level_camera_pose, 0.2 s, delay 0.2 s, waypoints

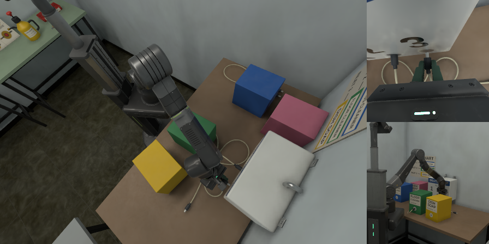R 45 829 77, 46 87 -17, -61 17 -77, 16. Base. Camera 946, -15 90 41, 99 17 0
R511707269546587483439517423016 B500500500

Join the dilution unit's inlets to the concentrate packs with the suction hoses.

R514707267546587483439517423000 B500501500
